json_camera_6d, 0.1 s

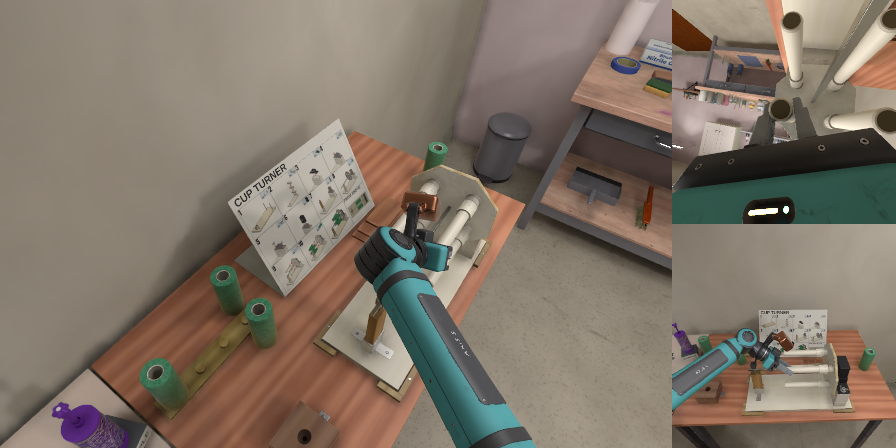R 221 55 877, 62 -1 79, -77 -19 61, 26. Base. Camera 948, 2 -65 -76
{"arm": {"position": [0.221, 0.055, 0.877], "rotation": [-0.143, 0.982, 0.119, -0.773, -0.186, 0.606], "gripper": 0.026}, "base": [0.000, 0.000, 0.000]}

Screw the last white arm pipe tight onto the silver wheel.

{"arm": {"position": [0.221, 0.054, 0.879], "rotation": [-0.203, 0.964, 0.171, -0.789, -0.265, 0.555], "gripper": 0.040}, "base": [0.000, 0.000, 0.000]}
